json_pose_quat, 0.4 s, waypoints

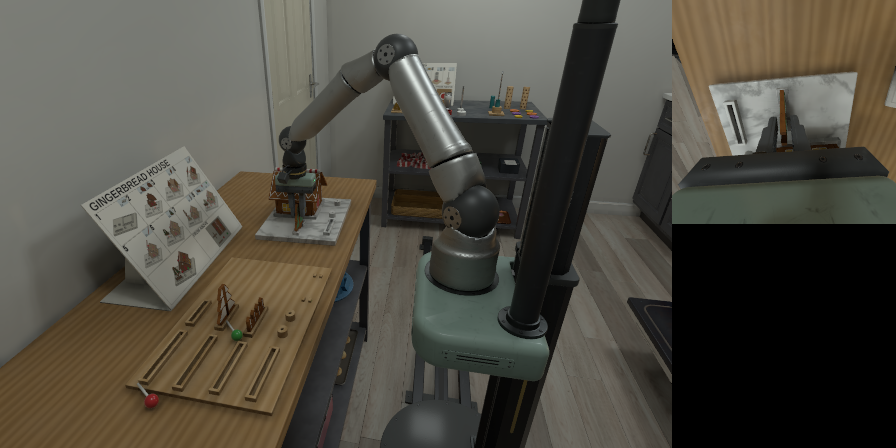R 507 -233 76, 0 0 -100, 100 3 0, 18. Base. Camera 141 827 620, 20 -86 -47, -98 -22 -2
{"arm": {"position": [0.507, -0.233, 0.076], "rotation": [0.000, -0.696, -0.718, 0.001], "gripper": 0.018}, "base": [0.000, 0.000, 0.000]}

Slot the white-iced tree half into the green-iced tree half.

{"arm": {"position": [0.507, -0.233, 0.083], "gripper": 0.023}}
